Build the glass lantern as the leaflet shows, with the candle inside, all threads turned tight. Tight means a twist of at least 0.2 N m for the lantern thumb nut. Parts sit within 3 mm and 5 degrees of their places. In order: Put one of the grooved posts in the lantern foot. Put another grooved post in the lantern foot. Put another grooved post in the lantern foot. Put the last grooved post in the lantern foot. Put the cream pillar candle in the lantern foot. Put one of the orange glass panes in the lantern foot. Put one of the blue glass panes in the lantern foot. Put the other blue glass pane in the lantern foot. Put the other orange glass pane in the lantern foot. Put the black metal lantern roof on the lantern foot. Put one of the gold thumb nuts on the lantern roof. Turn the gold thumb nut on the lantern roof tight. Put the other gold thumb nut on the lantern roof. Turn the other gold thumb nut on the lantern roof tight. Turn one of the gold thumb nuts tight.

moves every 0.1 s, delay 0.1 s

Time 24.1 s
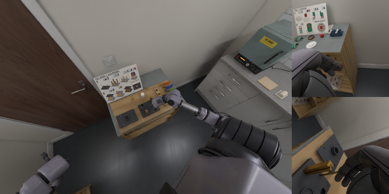C562 R522694342479590538412499452034t515522624i523571625m505572626r489540566l473537559e611630286 L380664225475594523553493585096t515512623i526395624m505394625r484394622l460398603e447645170

R534506543500502499500
R533506545
R531506545500501499500
R529506541500502499500
R523510532
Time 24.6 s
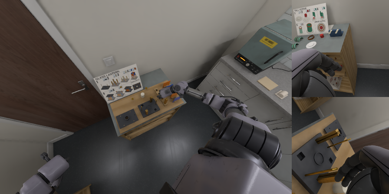C562 R539697365481590538411500455034t515522624i523571625m505572626r489540566l473537559e612619301 L380664225475594523553493585096t515512623i526395624m505394625r484394622l460398603e448645170

R515517520
R506517509
hold
hold
R500500500
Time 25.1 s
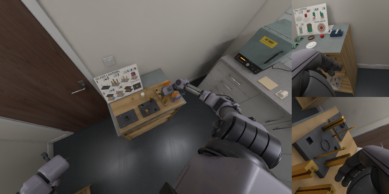C562 R543703371481590538410500456034t515522624i523571625m505572626r489540566l473537559e607622302 L380664225475594523553493585096t515512623i526395624m505394625r484394622l460398603e448645170

hold
R500504500t500503500i500496500m500496500
R500511499t500504500i499495500m500494500
R499516499t500504500i499494500
R499517499499499500500t500504501i499494500m500494500
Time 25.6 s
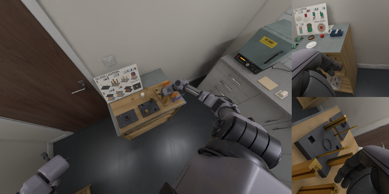C562 R543707370481590538410500456026t515526624i522567626m505566626r489540566l473537559e604625301 L380664225475594523553493585096t515512623i526395624m505394625r484394622l460398603e448645170

R500512499t500504500i499494500m500494500
R500506499500500500500t500504500i499494500m500494500
Rt500505500i499494500m500494500
Rt500501500i500498500m500499500
Rt501508498i500496498m500497498r500500499l500500499
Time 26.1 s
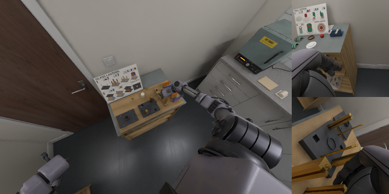C562 R543710370481591538411500455017t514528625i522560626m505560626r489540566l473537559e602627301 L380664225475594523553493585096t515512623i526395624m505394625r484394622l460398603e448645170

Rt502516495i499493497m500494496r500500497l500500498
R500499501t503521493i499490496m500491495l500500497
R500498501m500491496r500500497
R500493501t502520493i499489496m500490496r500500497l500500498
R500486500l500500498
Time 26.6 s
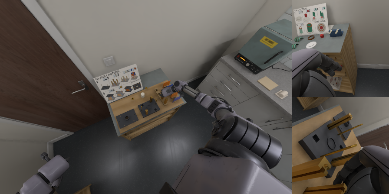C562 R543709370481591538411500455014t515531624i522560625m505560625r489540562l473537556e602627301 L380664225475594523553493585096t515512623i526395624m505394625r484394622l460398603e448645170

R499475501r500500497l500500498
R497463501
R485463502r500501497l500501498
R466473504
R450485506500499501500
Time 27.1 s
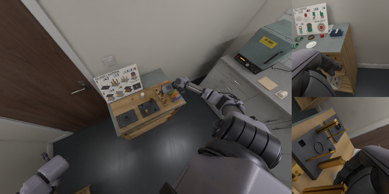C562 R536694371481591538411500455014t515531624i522560625m505560625r488541558l473538553e607620304 L380664225475594523553493585096t515512623i526395624m505394625r484394622l460398603e447645170

R444494507r500501498l500501498
R443498506
R444499502500499501500
R447499493
R451499479
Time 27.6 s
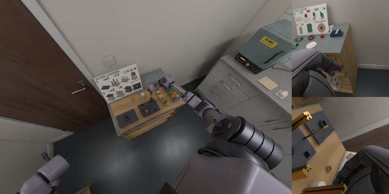C562 R506692372479590537412499453014t515531624i522560625m505560625r488542556l472539551e581637302 L380664225475594523553494585096t515512623i526395624m505394625r484394622l460398603e448645171

R460501465500500500500
R470503455500499501500
R479511456
R485522466
R490527478
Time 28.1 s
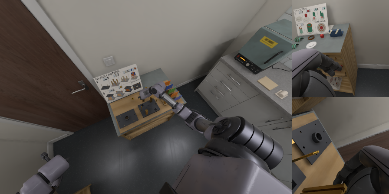C562 R491697352478590537412498453014t515531624i522560625m505560625r488542556l472539551e571647286 L380664225475594523553493585096t515512623i526395624m505394625r484394622l460398603e448645171

R496525490
R500516498
R500507500
hold
hold
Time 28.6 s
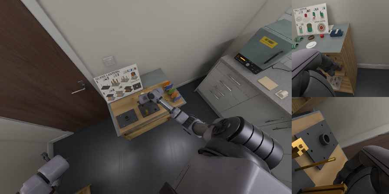C562 R490704350478590537412498452014t515531624i522560625m505560625r488542556l472539551e568648283 L380664225475594523553493585096t515512623i526395624m505394625r484394622l460398603e448645170

hold
R500501501499500499500
R500503501499499498500
R500502501
hold
hold
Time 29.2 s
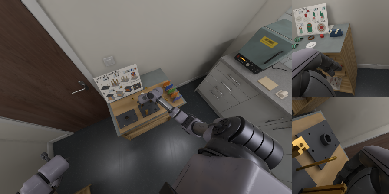C562 R490705350479591536412499452014t515531624i522560625m505560625r488542556l472539551e567648283 L380664225475594523553493585096t515512623i526395624m505394625r484394622l460398603e448645170

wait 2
R500501499
R500502499
R500503499
R500504500
R500505500
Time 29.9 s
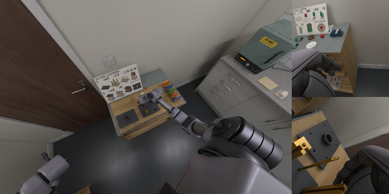C562 R490707350479591536412499452014t515531624i522560625m505560625r488542556l472539551e567648283 L380664225475594523553493585096t515512623i526395624m505394625r484394622l460398603e448645170

R500505500
R500504500
R500504500
R499505500
R499505500
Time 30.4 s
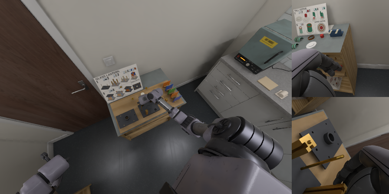C562 R490709350479591536412499452014t515531624i522560625m505560625r488542556l472539551e566648283 L380664225475594523553493585096t515512623i526395624m505394625r484394622l460398603e448645170

hold
hold
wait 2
Rt501515496i499491497m500493497r500501500l500501500
Rt500505499i500497499m500497499
Rt500499500i500501500m500501500r500499500l500499500
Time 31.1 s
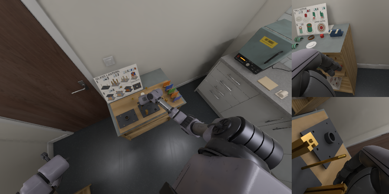C562 R490710350479591536412499452015t514530624i522560625m505560625r488542556l472540551e566648283 L380664225475594523553493585096t515512623i526395624m505394625r484394622l460398603e448645170

Rr500499500l500499500
Ri500501500m500501500
Rt500500499i500501500m500501500
Rt500497500i500503500m500503500
Rt501493500i501508500m500509500r500499503l500500502
R500500500t501491500i501509500m500509500r500499505l500499505
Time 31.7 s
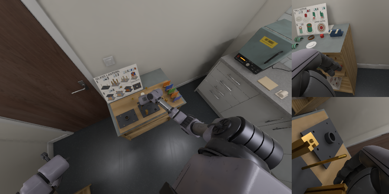C562 R490710350479591536412499452024t514526624i522565625m505565625r488541556l473539552e566648283 L380664225475594523553493585096t515512623i526395624m505394625r484394622l460398603e448645170

Rt501495500r500500507
Rt500499500r500499506l500499505
Rr500499505l500500504
Rl500500503
Rt500501500r500500502
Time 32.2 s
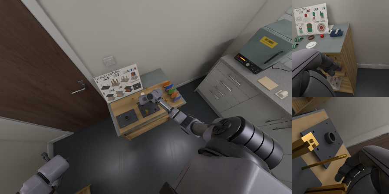C562 R490710350479591536412499452035t515522624i523572625m505571626r489540565l473538559e566648283 L380664225475594523553493585096t515512623i526395624m505394625r484394622l460398603e448645170

R500499500
R500491500
R501481500500501499500
R505470501500505499500
R512464502500510500500
R527470504500521500500
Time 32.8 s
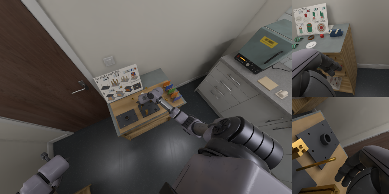C562 R491700350482591537410500456034t515522624i523572625m505571626r489540566l473538559e572648282 L380664225475594523553493585096t515512623i526395624m505394625r484394622l460398603e448645170

R540481505500533500500
R548493505500540500500
R549502507501541500500
R549505508501541500500
R551506508501542499500
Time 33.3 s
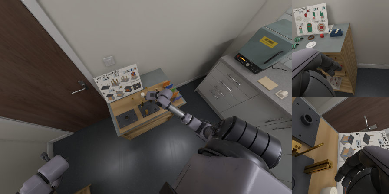C562 R515694353507591540402500518034t515522624i523572625m505571626r489540566l473538559e590646270 L380664225475594523553493585096t515512623i526395624m505394625r484394622l460398603e447645170

R550506508501542499500
R549506508502541499500
R547506508502539498500
R544508508501536498500
R531514506501526499500
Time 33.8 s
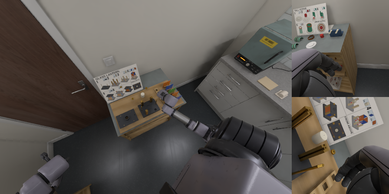C562 R541697357533591525439500579034t515522624i523572625m505571626r489540566l473538559e595645266 L380664225475594523553493585096t515512623i526395624m505394625r484394622l460398603e448645170

R518519503501514499500
R508515501500506499500
hold
hold
hold
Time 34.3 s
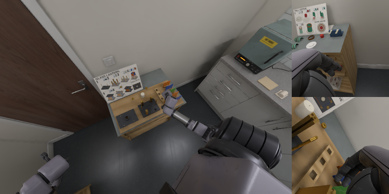C562 R549703358538591519456500590034t515522624i523572625m505571626r489540566l473538559e593645266 L380664225475594523553493585096t515512623i526395624m505394625r484394622l460398603e448645170

R500508500t500501500i500498500m500498500
R500515500t500504500i499495500m500494500
R499518499
R499515499t500504500i499494500m500494500
R500509500t500503501i499494500m500494500
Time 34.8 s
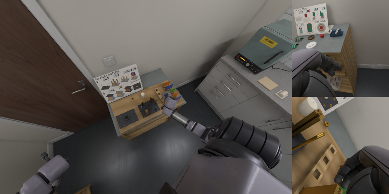C562 R548709358538591519455500590026t515526624i522567626m505566626r489540566l473538559e590647265 L380664225475594523553493585096t515512623i526395624m505394625r484394622l460398603e448645170

Rt500503501i499494500m500494500
Rt500504500i499494500m500494500
Rt500506500i499494500m500494500
Rt500502499i499494499m500499499
Rt500509498i500496499m500496498r500500499
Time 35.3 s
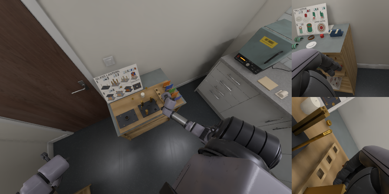C562 R548710358538591519455500589017t515528625i522560626m505559627r489540566l473538559e590647265 L380664225475594523553493585096t515512623i526395624m505394625r484394622l460398603e448645170

R500499500t501518495i500494497m500493496r500500497l500500497
R500496500t502524492i499491496m500490495
R500489500r500500497
R500481500500499500500i499488496m500489495r500500497l500500498
R498470499500496500500l500500498
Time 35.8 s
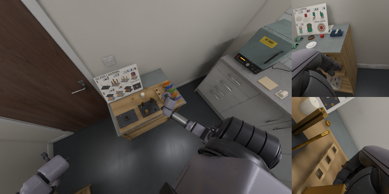C562 R548707358538591519455500589014t515530624i522560626m505560625r489540563l473538556e592646266 L380664225475594523553493585096t515512623i526395624m505394625r484394622l460398603e448645170

R496463496500491500500r500500497l500500498
R489471490500478500500
R483485484500466500500r500501497l500501498
R480497481500460500500
R480503481500458501500
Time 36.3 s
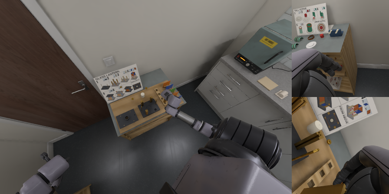C562 R542694353528590532425500566014t515530624i522560626m505559625r488541558l473538554e605639266 L380664225475594523553493585096t515512623i526395624m505394625r484394622l460398603e448645170

R480506482500458501500r500501498l500501498
R480507482499458501500
R480506483499458501500
R481506484499458502500
R482508486499461502500
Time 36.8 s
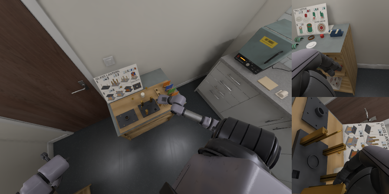C562 R531697344498590543400500495014t515530624i522560626m505559625r488542556l472540551e613632275 L380664225475594523553493585096t515512623i526395624m505394625r484394622l460398603e448645171

R484510488499467501500
R488514492499477501500
R493516496499487501500
R497511498499494500500
hold
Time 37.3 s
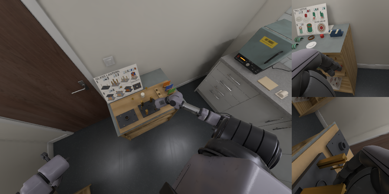C562 R524704339479590537412499453014t515530624i522560626m505559625r488542556l472540551e608634280 L380664225475594523553494585096t515512623i526395624m505394625r484394622l460398603e448645170

hold
hold
R499502500499501500500
R498503500
R498504500499500500500
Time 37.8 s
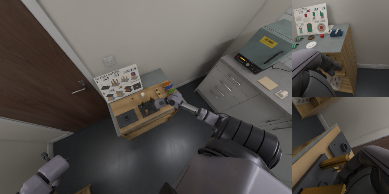C562 R523705339479591536412499453014t515530624i522560626m505559625r488542556l472540551e607635280 L380664225475594523553493585096t515512623i526395624m505394625r484394622l460398603e448645170

R500504500
R501504500
R500504500
R500505500
R500505500
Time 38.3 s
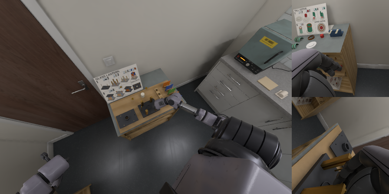C562 R523707339479591536412498453014t515530624i522560626m505559625r488542556l472540551e605636280 L380664225475594523553493585096t515512623i526395624m505394625r484394622l460398603e448645170

R500505500
R500505500
R500505500
R500504500
hold
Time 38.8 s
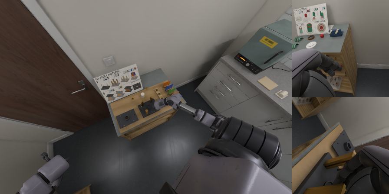C562 R523710339479591536412498453014t515530624i522560626m505559625r488542556l472540551e604637279 L380664225475594523553493585096t515512623i526395624m505394625r484394622l460398603e448645170

hold
R501501500t503521493r500501500l500501499
hold
R500502500t503516496i499491497m500492497
Rt501506499i500497499m500497499l500499501
Rt500499500i500501500m500501500r500499500
hold
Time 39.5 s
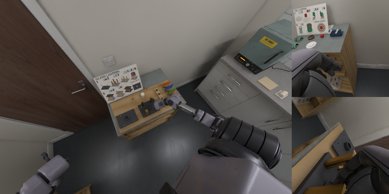C562 R523710339479591536412498453016t515529625i522560626m505560626r488543556l472540551e604637279 L380664225475594523553493585096t515512623i526395624m505394625r484394622l460398603e448645170

Ri500501500m500501500
Rt500500499i500501500m500501500
Rt500497500i500503500m500503500
Rt500494499i501509499m500509499r500499503l500499502
Rt500491500i501511499m500511499r500499505l500499504
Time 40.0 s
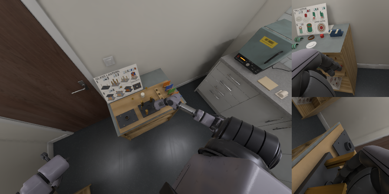C562 R523710339479591536412498453024t515526624i522564626m505564626r488541556l472539552e604637279 L380664225475594523553493585096t515512623i526395624m505394625r484394622l460398603e448645170

Rt500490500i501511500m500511500r500499507l500499505
Rt500490500i501510500m500510500r500499506l500499505
Rt500492500i501508500m500508500r500499505l500499504
Rt500496500r500500503
Rt500499500
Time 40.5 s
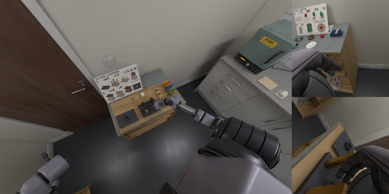C562 R523710339479591536412498453052t515513624i523580625m505579625r489540565l473537559e604637279 L380664225475594523553493585096t515512623i526395624m505394625r484394622l460398603e448645170

Rl500500501
hold
R500498500
R500488501
R498478503500502499500
R487474512498510499500
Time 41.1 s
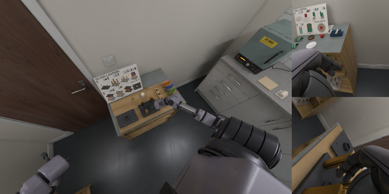C562 R523706339480591536411499454052t515513624i524580625m505580625r489540566l473537560e606635280 L380664225475594523553493585096t515512623i526395624m505394625r484394622l460398603e448645170

R472477523495520499500
R460487533493527499500
R454495541493533499500
R453500544493535499500
R455501546492536499500
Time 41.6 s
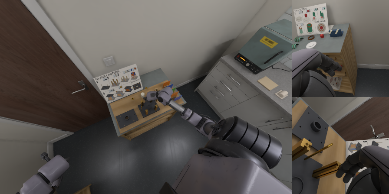C562 R504700357499596529400498503052t515513624i524580625m505580625r489540566l473537560e578647281 L380664225475594523553494585096t515512623i526395624m505394625r484394622l460398603e448645170

R462501551492536500500
R470505553493534501500
R479521545495527501500
R487537531497518500500
R495542514499510500500
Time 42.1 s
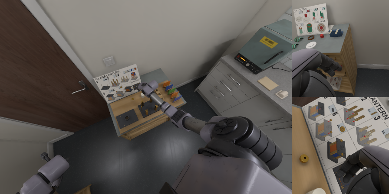C562 R490709380509599514415501553052t515513624i524580625m505580625r489540566l473537560e547643294 L380664225475594523553494585096t515512623i526395624m505394625r484394622l460398603e448645170

R498533503
R501521499
hold
hold
hold
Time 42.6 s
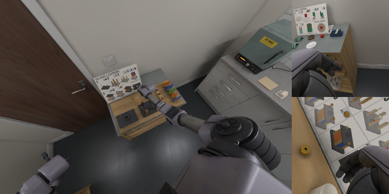C562 R490718381510599514417500556052t515513624i524580625m505580625r489540566l473537560e542641296 L380664225475594523553493585096t515512623i526395624m505394625r484394622l460398603e448645170

hold
hold
R499508499t500504500i500497500m500497500
R499516499t500505500i500495500m500495500
R499517498t500505500
R500515499t500504500i500495500m500495500
